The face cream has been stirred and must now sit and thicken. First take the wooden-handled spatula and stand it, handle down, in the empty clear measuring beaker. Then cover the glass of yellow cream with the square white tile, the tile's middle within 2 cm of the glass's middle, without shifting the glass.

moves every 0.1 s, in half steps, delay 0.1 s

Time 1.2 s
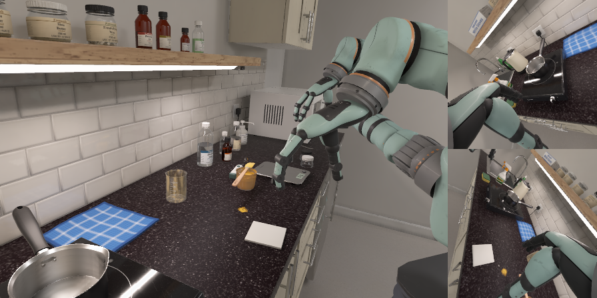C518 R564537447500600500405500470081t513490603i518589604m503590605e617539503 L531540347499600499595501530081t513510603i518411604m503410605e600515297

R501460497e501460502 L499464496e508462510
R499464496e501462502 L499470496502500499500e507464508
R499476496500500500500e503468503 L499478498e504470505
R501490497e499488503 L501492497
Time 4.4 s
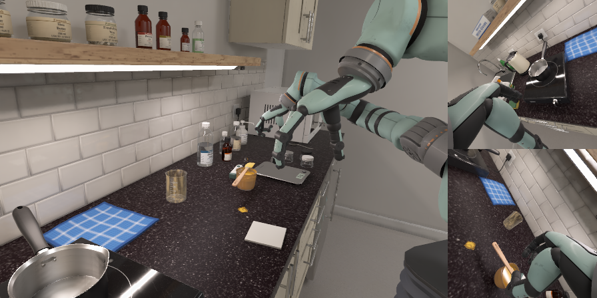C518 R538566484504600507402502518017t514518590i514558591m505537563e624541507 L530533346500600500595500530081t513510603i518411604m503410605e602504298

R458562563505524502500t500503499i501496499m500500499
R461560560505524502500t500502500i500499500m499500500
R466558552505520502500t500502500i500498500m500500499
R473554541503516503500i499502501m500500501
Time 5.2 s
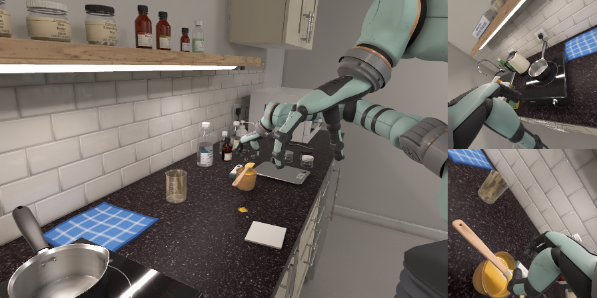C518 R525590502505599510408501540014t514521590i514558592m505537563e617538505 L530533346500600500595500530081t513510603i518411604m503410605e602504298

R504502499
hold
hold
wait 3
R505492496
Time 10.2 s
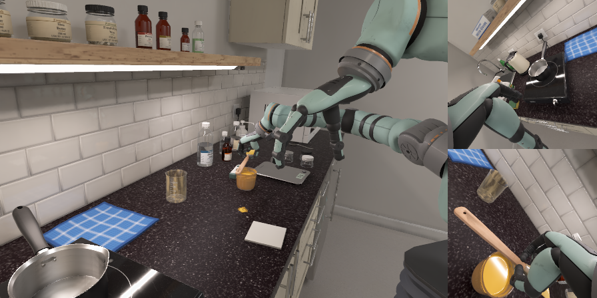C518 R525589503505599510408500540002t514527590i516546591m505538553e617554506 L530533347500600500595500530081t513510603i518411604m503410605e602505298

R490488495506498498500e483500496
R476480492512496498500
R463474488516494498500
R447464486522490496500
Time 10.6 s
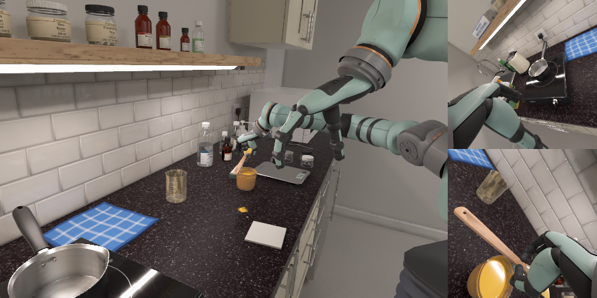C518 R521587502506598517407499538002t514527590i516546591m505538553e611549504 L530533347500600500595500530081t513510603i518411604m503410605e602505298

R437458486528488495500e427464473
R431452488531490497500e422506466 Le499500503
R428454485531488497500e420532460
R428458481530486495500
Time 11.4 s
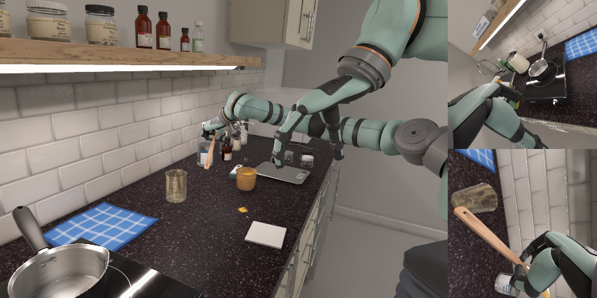C518 R491571498507582557402495520002t514527590i516546591m505538553e581552487 L530533347500600500595500530081t513510603i518411604m503410605e602504298

R426478480535486495500
R430480480531486497500
R435482482528488495500
R447484486526490496500
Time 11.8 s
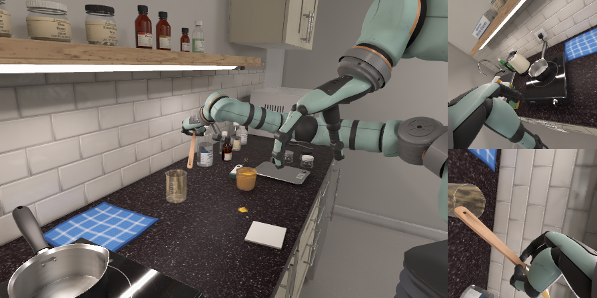C518 R473565494504564577400496509002t514527590i516546591m505538553e564550468 L530533346500600500595500530081t513510603i518411604m503410605e602504298

R459488488521490498500
R472490489514492499500
R484494491508496499500
R496496495504498500500
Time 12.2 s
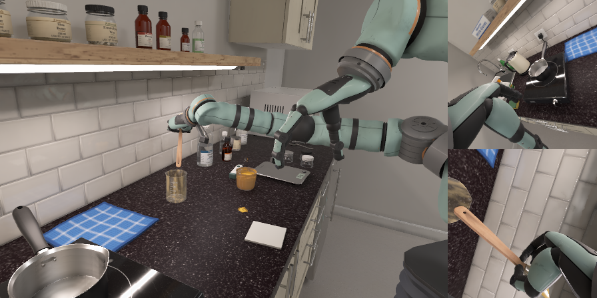C518 R464563493502553585400498503002t514527590i516546591m505538553e560548459 L530533346500600500595500530081t513510603i518411604m503410605e602504298

hold
R506498498
hold
hold
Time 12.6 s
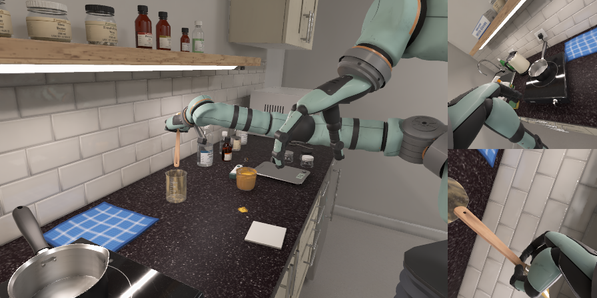C518 R463563493501551586400498502002t514527590i516546591m505538553e559547457 L530533347500600500595500530081t513510603i518411604m503410605e602504298

hold
hold
R507496497t503511495
hold
hold
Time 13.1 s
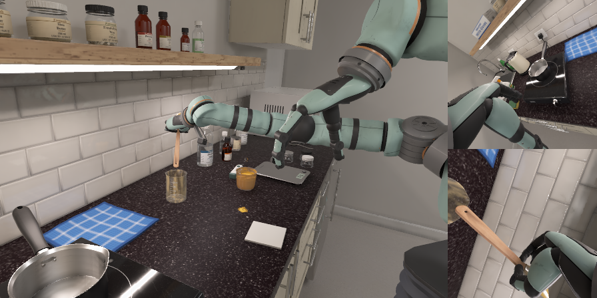C518 R463563493501551586400498502002t516527590i516546591m505538553e559548458 L530533347500600500595500530081t513510603i518411604m503410605e602504298

hold
R507506495
R508518493
R506534489502498499500
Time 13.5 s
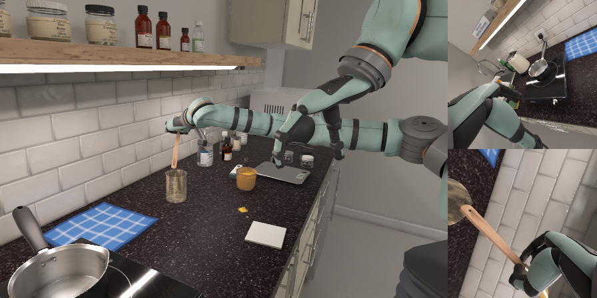C518 R463566492501551586400498502002t516527590i516546592m505538553e560549458 L530533347500600500595500530081t513510603i518411604m503410605e602504298

R505550485
R504560483503500501500
R506564483503500501500
R506560483
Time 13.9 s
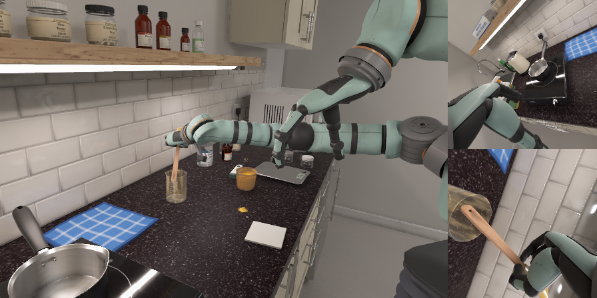C518 R463579489500550587400498502002t516527590i516546591m505538553e560556458 L530533347500600500595500530081t513510603i518411604m503410605e602504298

R508554486502500499500
R506540489
R505528492
R506516493
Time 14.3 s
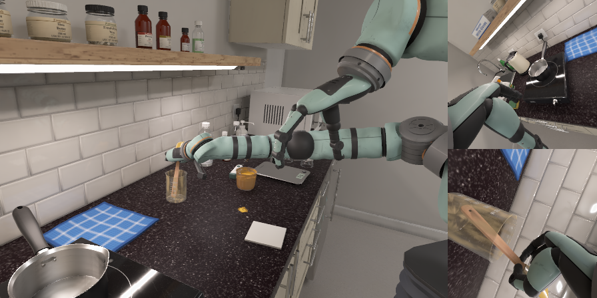C518 R464589487500549587400498502002t516527590i516546592m505538553e560561456 L530533347500600500595500530081t513510603i518411604m503410605e602504298

R505506496
Rt500510495
hold
hold
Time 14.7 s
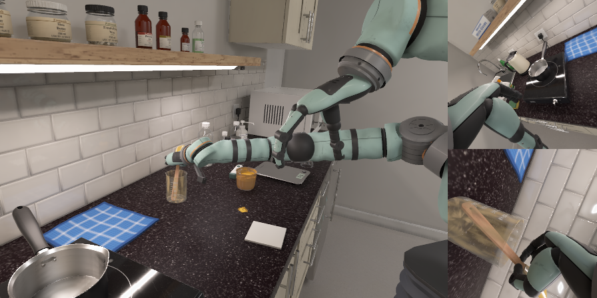C518 R464591486500549587400498502002t516527590i516546592m505538553e560561455 L530533347500600500595500530081t513510603i518411604m503410605e602504298

hold
hold
hold
R506494500
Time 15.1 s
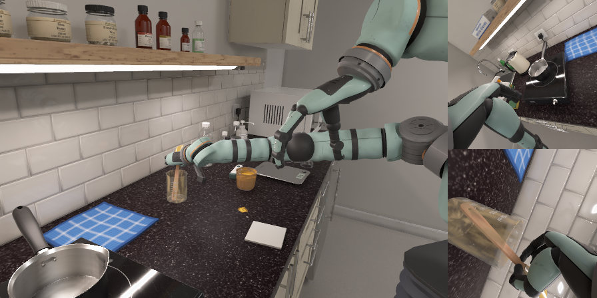C518 R463591486500549587400498502002t516527590i516546592m505538553e560561455 L530533347500600500595500530081t513510603i518411604m503410605e602504298

hold
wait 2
Rt500505498i501495497
Rt501500500i500499500
Rt500499500i500501500
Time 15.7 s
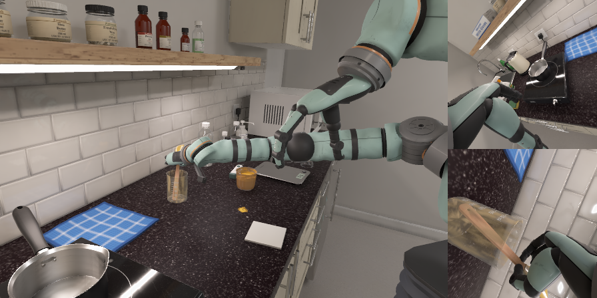C518 R464591487500549587400498502002t515527590i516546592m505538553e560561455 L530533347500600500595500530081t513510603i518411604m503410605e602504298

Rt500499500i500502500
Rt500498499i500502499
Rt500497500i500502499
Rt499492500i499510499m500499503
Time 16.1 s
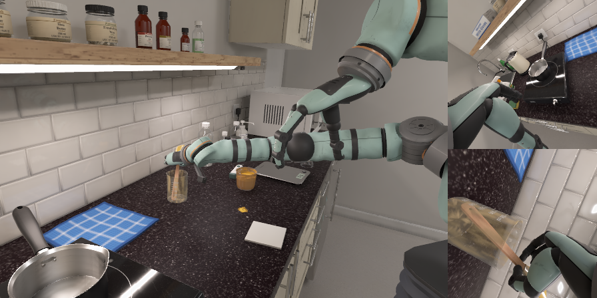C518 R464591487500549587400498502005t516525590i515548592m505538553e560561455 L530533347500600500595500530081t513510603i518411604m503410605e602504298

Rt499495500i499509500m500499506
Rt499499500m500499506
Rm500500505
R505488492m500500504
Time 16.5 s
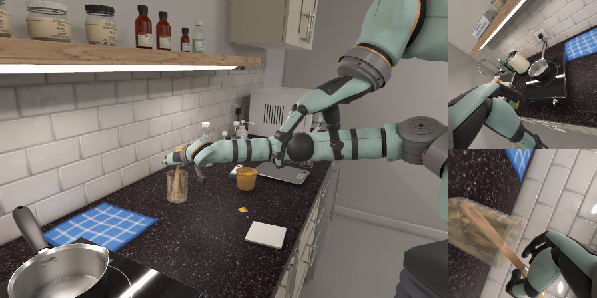C518 R464591487500549587400498502014t515520590i515557591m505536559e560561455 L530533347500600500595500530081t513510603i518411604m503410605e602504298

R505478479
R505466464
R506454448
R506452448
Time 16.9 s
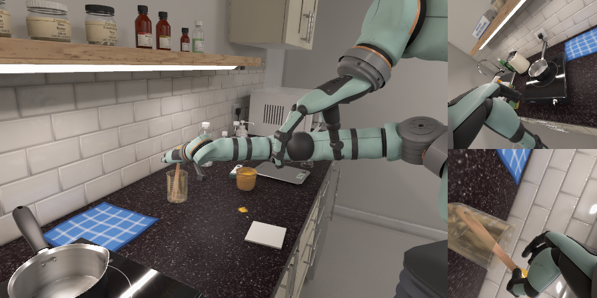C518 R464586481500549587400498501014t514521590i515558591m505537562e560560454 L530533347500600500595500530081t513510603i518411604m503410605e602504298

R505462457e492484484
R504476473
hold
R504494499
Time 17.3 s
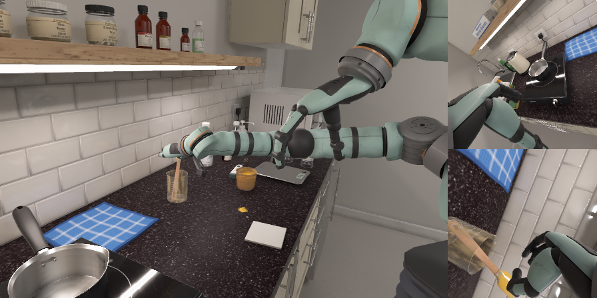C518 R464580473500549587400498501014t514521590i515558591m505537562e559558453 L530533346500600500595500530081t513510603i518411604m503410605e602504299

hold
hold
R509496495499498498500
R513498490497494497500t499497500i499503500
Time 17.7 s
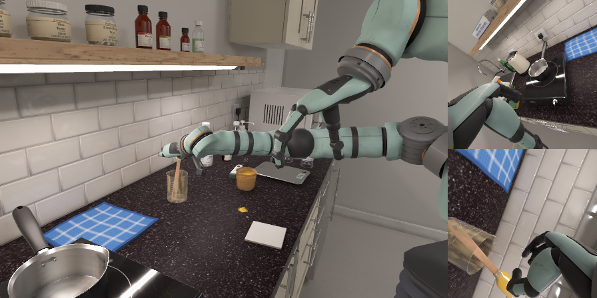C518 R464580473500549587400498501014t514521590i515558591m505537562e559558453 L530533347500600500595500530081t513510603i518411604m503410605e602504299

R521500488492490497500t499492501i499509500
R528504485488486492500t498488502i498514503
R539508478485482489500t499486508i499516509
R547508471482478486500t500486512i500513513
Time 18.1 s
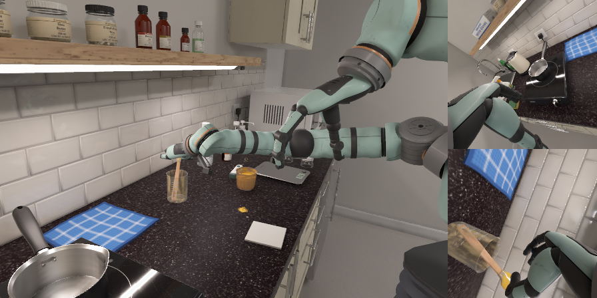C518 R468581470495555583400503492029t513511592i513569594m505537562e563561463 L530533347500600500595500530081t513510603i518411604m503410605e602504299

R548508469479476485500t502488511
R548510469479476485500t501493506
R548510469479476485500t499497502i500502501
R548510469479476485500
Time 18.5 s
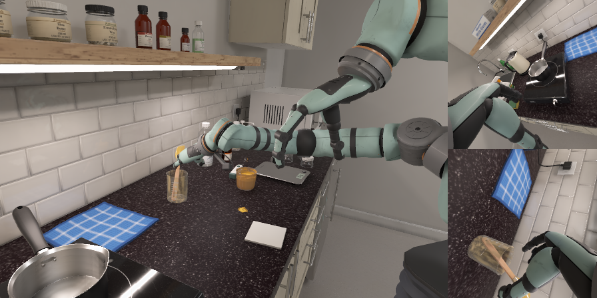C518 R476584464488566574404510475048t514498604i513580605m505537562e568562471 L530533347500600500595500530081t513510603i518411604m503410605e602504298

R548512469479474485500
R547512471477474485500
R547510471477476485500
R548510469478476483500
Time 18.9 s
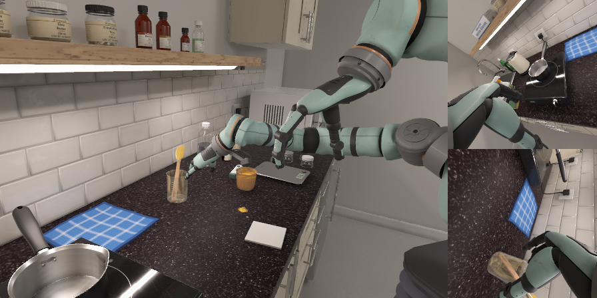C518 R487588456482580558413515453050t512497605i513582605m505537562e577562481 L530533347500600500595500530081t513510603i518411604m503410605e602504299

R547510467478474483500
R548512469476474483500
R546512469476474483500
R544510470479476485500
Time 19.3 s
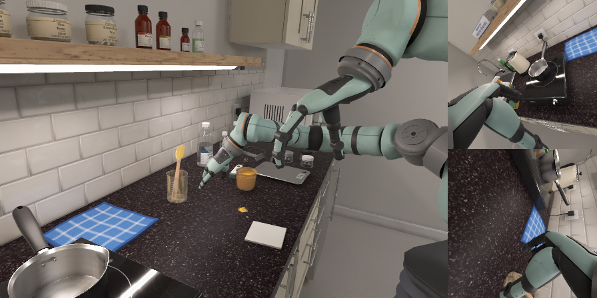C518 R497592449483590541426516434050t512497605i513582605m505537562e582562486 L530533346500600500595500530081t513510603i518411604m503410605e602505298

R546512469479476485500
R546512469477474485500
R544512470477474485500
R544512470479476485500
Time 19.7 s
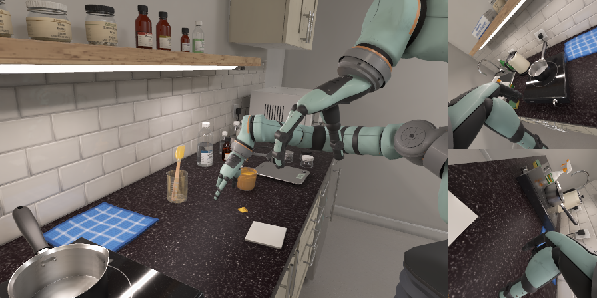C518 R507595442487596523442512419050t512497605i513582605m505537562e586563489 L530533347500600500595500530081t513510603i518411604m503410605e602505298

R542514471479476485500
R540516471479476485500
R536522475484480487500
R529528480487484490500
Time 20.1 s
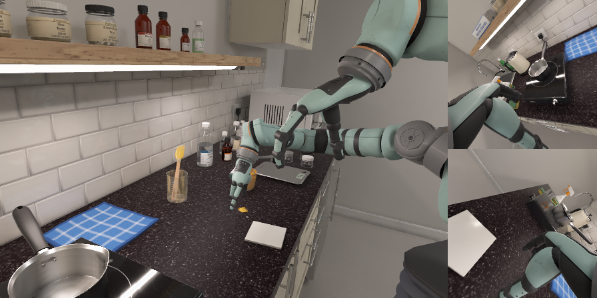C518 R516599435495600506459504409050t512497605i513582605m505537562e588567490 L530533347500600500595500530081t513510603i518411604m503410605e602505298

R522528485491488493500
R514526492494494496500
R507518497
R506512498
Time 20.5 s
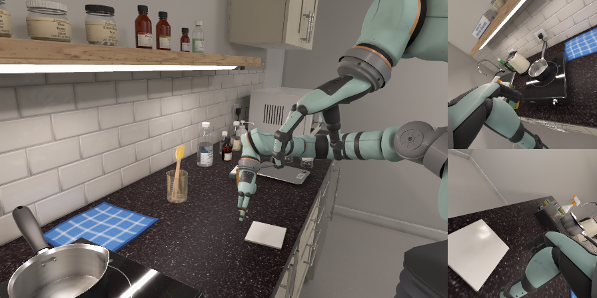C518 R520606433500600500466500406050t512497605i513582605m505537562e589572489 L530533347500600500595500530081t513510603i518411604m503410605e602505299

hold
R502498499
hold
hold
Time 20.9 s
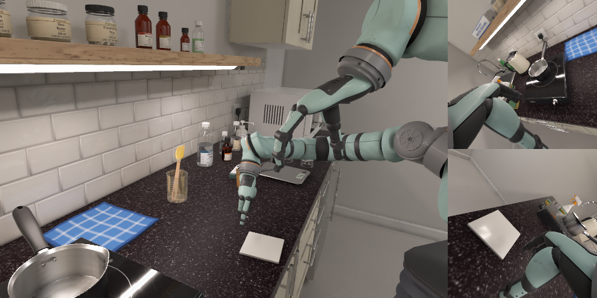C518 R520607433500600500466500406050t512497605i513582605m505537562e589572489 L530533347500600500595500530081t513510603i518411604m503410605e602505299

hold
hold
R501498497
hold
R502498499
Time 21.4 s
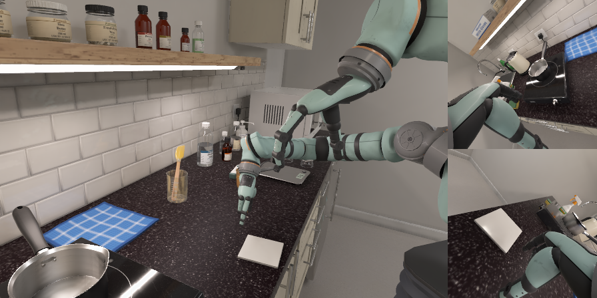C518 R520608432500600500466500406050t512497605i513582605m505537562e589572489 L530533347500600500595500530081t513510603i518411604m503410605e602505299

hold
hold
R498496484
R493498464
R483500440
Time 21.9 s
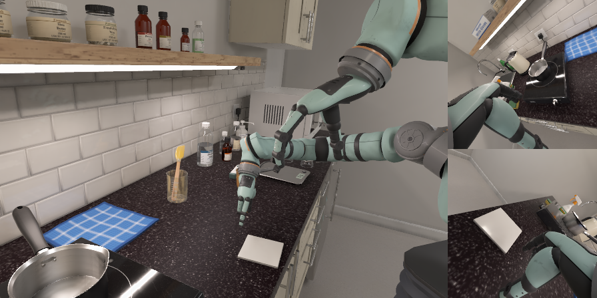C518 R519608431500600500466500406050t512497605i513582605m505537562e588573488 L530533347500600500595500530081t513510603i518411604m503410605e602505299

R477504423500500500500
R481514430
R489522450
R499526475498500501500
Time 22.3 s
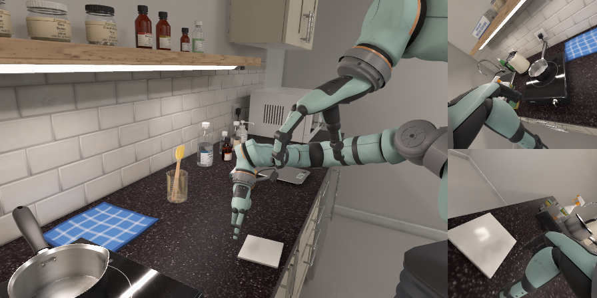C518 R514611416500600500466501406050t512497605i513582605m505537562e580577478 L530533346500600500595500530081t513510603i518411604m503410605e602505299

R507524491
R519516495500502500500
R531506490500506500500
R542500486500506500500
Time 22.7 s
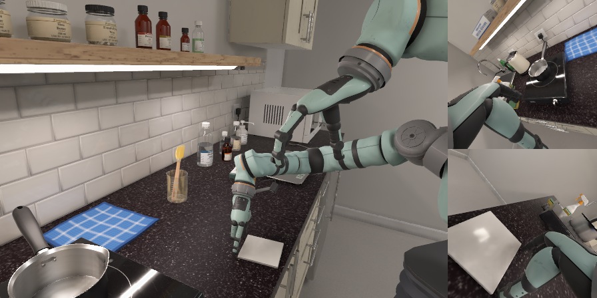C518 R517616413501600500465500406050t512497605i513582605m505537562e582580478 L530533347500600500595500530081t513510603i518411604m503410605e602504299

R547496484500506500500
R545496484
R541496484
R529496487500500500500
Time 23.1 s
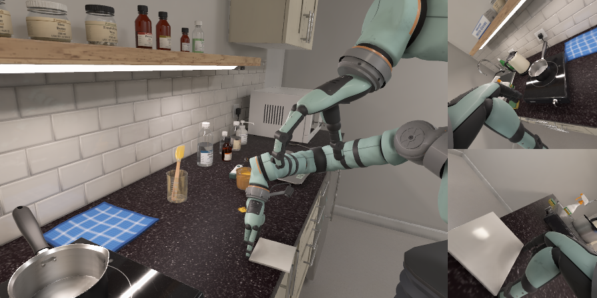C518 R526616410500600500461500408050t512497605i513582605m505537562e586580482 L530533346500600500595500530081t513510603i518411604m503410605e602504299

R519496493
R509490496
R504482499t501497500i500503500
R511474496t500492499i500507499
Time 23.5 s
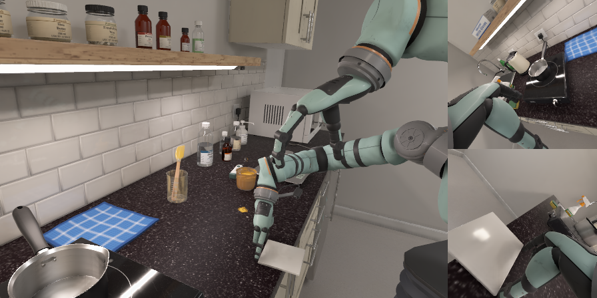C518 R529615409500600500461500408050t512497605i513582605m505537562e586579483 L530533347500600500595500530081t513510603i518411604m503410605e602505299

R525472488
R546480480
R563490474498500501500e516506509
R566496472e517514506
